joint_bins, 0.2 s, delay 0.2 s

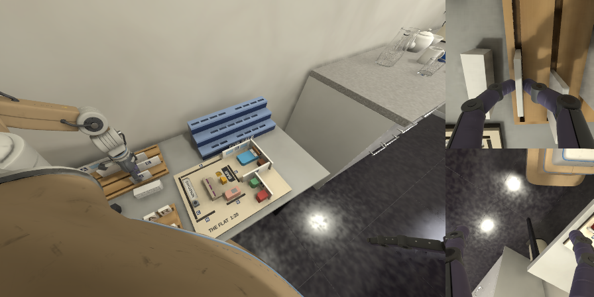R joints 127 49 -118 137 -74 17 84, 281 -301 280, 0 0 -100, 0 100 0, 126, tips 0 -74 146, 0 74 147. L joints 81 89 -121 109 -51 -13 -16, 194 515 61, 0 0 -100, 53 85 0, 6, tips 0 11 146, 0 -12 147. Torso joints 560. Base. Head 29 52. Camera 83 37 663, 54 30 -79, 48 -88 0

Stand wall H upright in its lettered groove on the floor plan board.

128 128 128 128 128 128 128 255 128 128 128 128 128 128 128 128 128 128 128 128 128 0 128 115 119 128 146 114 128 128 128 128 128 128
